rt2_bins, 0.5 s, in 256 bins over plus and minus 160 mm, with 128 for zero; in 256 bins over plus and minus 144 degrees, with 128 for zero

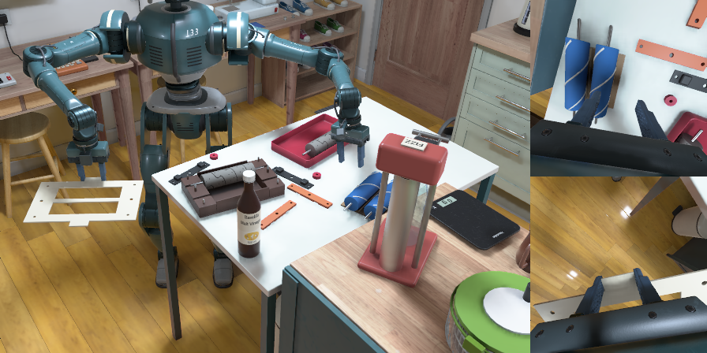R 546 -210 109, 1 0 -100, -5 100 0, 49. L 459 575 127, 11 12 -99, -61 -77 -16, 59. Base. Camera 1941 279 1099, -82 2 -57, 1 100 2

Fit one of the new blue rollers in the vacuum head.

0 128 128 128 128 128 128 164 164 139 115 129 127 129 119 128 128 128
